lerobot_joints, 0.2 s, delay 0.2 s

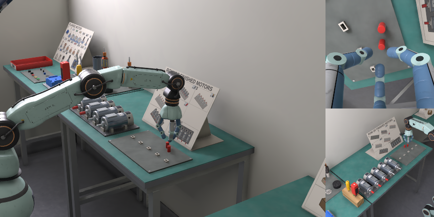R joints 13 51 39 1 84 42, 619 -147 877, -9 0 -100, 57 -82 -5, 28, tips 0 -22 146, 19 12 147, -19 11 147. Torso joints 165. Base. Camera -421 -1660 1722, 52 78 -36, 83 -55 0
{"j1.pos": 12.9, "j2.pos": 50.7, "j3.pos": 39.2, "j4.pos": 1.4, "j5.pos": 84.0, "j6.pos": 42.4, "grip.pos": 20, "thumb_x.pos": 0.0, "thumb_y.pos": -22.0, "thumb_z.pos": 146.2, "index_x.pos": 19.4, "index_y.pos": 11.5, "index_z.pos": 146.9, "middle_x.pos": -18.9, "middle_y.pos": 11.2, "middle_z.pos": 146.7, "t1.pos": 164.6, "forward.pos": 0.0, "left.pos": 0.0, "turn_left.pos": 0.0}

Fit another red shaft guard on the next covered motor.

{"j1.pos": 12.8, "j2.pos": 52.4, "j3.pos": 40.5, "j4.pos": 1.5, "j5.pos": 81.0, "j6.pos": 42.3, "grip.pos": 20, "thumb_x.pos": 0.0, "thumb_y.pos": -21.8, "thumb_z.pos": 146.3, "index_x.pos": 19.3, "index_y.pos": 11.5, "index_z.pos": 146.9, "middle_x.pos": -18.9, "middle_y.pos": 11.2, "middle_z.pos": 146.6, "t1.pos": 164.6, "forward.pos": 0.2, "left.pos": 0.1, "turn_left.pos": 0.0}
